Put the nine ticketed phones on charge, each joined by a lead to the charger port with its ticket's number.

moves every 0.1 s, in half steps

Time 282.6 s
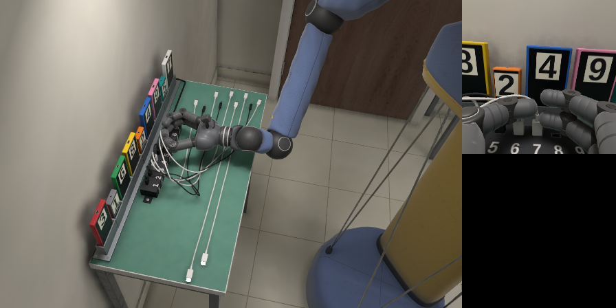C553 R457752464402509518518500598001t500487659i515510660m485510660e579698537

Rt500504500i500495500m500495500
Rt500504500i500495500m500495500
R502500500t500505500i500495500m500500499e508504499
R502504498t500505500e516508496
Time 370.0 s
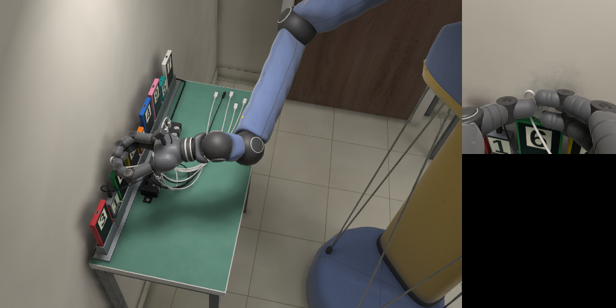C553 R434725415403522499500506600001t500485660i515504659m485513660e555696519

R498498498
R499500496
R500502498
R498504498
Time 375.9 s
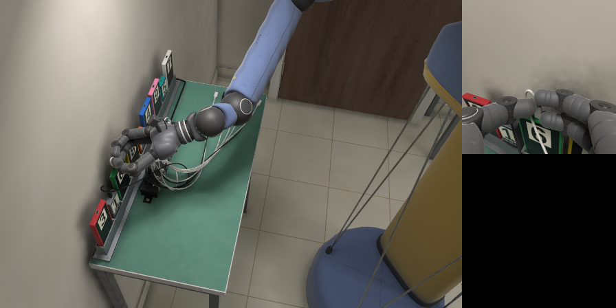C553 R433727416408531475478514597000t500485660i515503659m485512659e554681540

R504498499
R504494499
hold
R504494499
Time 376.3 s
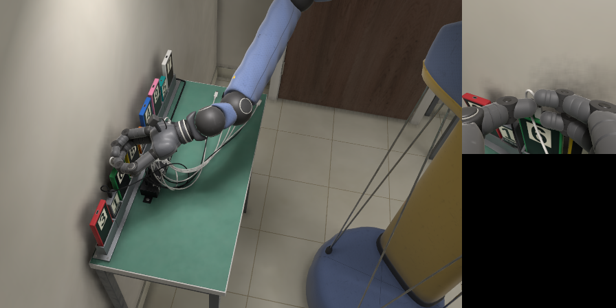C553 R433726416408531475478514597000t500485660i515503659m485512660e554681540

Rt500509494i500496498m500494498
Rt500508495m500495498
Rt500507495i500497498
Rt500504496i500501499m500498499
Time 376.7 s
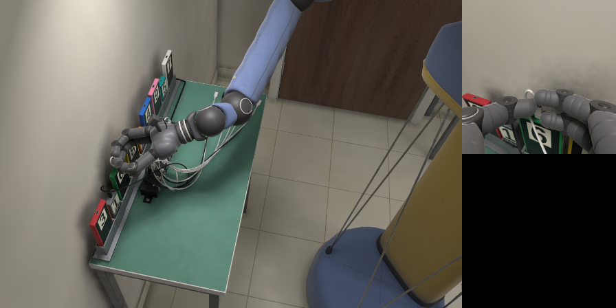C553 R433726416408531475478514597000t500485660i515503659m485512660e554681540

R502498500t500498498i500510500m500503500
Rt500494500i500515501m500506501
Rt500494500i500514502m500507501
Rt500496500i500508501m500506501
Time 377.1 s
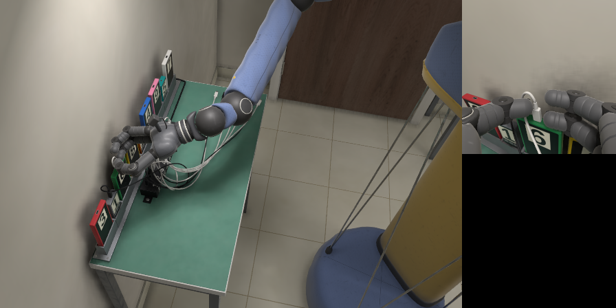C553 R433726416408531475478514597015t500480659i515518660m485518660e554681540

Rm500505500
Rt500499499
Rm500503500
R508496497
R518494496
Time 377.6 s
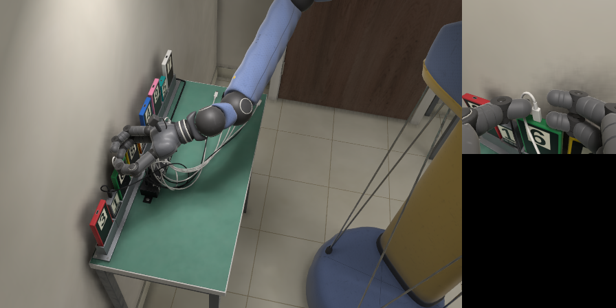C553 R433726416408531475478513597018t500479658i515519660m485521660e554681540

R526492495498500500500e503496506
R527490494m500500501
R533482492504506503500m500498501
R545474488513516506500m500498500
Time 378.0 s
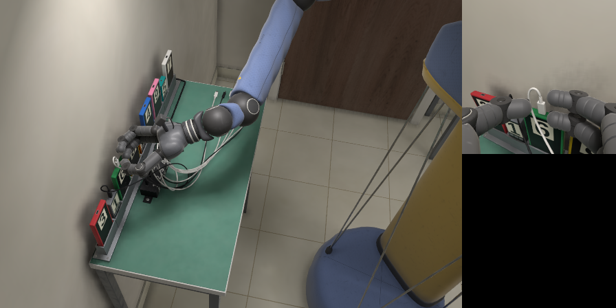C553 R438725415408531476479513597019t500479658i515519660m485521661e555682540

R558468482519524510500
R564470498523522507500e512556436
R567470532524510501500e510510499
R559474567523496493500m500499500e521466568
